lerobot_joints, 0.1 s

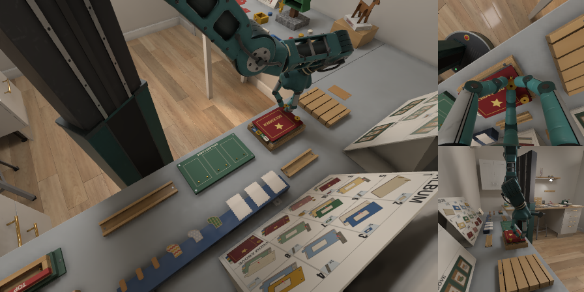R joints -50 34 52 31 -112 53, 313 361 69, 0 -1 -100, 100 4 0, 14, tips 0 -15 152, 14 8 152, -13 8 152. Torso joints 836. Base. Camera 367 -233 607, -28 50 -82, 88 47 -1
{"j1.pos": -50.3, "j2.pos": 33.6, "j3.pos": 51.9, "j4.pos": 30.6, "j5.pos": -112.2, "j6.pos": 52.9, "grip.pos": 10, "thumb_x.pos": 0.0, "thumb_y.pos": -15.5, "thumb_z.pos": 151.7, "index_x.pos": 13.7, "index_y.pos": 7.9, "index_z.pos": 152.3, "middle_x.pos": -13.0, "middle_y.pos": 7.5, "middle_z.pos": 151.9, "t1.pos": 836.0, "forward.pos": 0.0, "left.pos": 0.0, "turn_left.pos": 0.0}

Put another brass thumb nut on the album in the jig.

{"j1.pos": -51.1, "j2.pos": 34.9, "j3.pos": 48.9, "j4.pos": 29.0, "j5.pos": -112.2, "j6.pos": 49.5, "grip.pos": 0, "thumb_x.pos": 0.0, "thumb_y.pos": -8.5, "thumb_z.pos": 148.5, "index_x.pos": 3.3, "index_y.pos": 1.3, "index_z.pos": 147.0, "middle_x.pos": -3.1, "middle_y.pos": 2.1, "middle_z.pos": 146.7, "t1.pos": 836.0, "forward.pos": 0.1, "left.pos": 0.0, "turn_left.pos": 0.0}
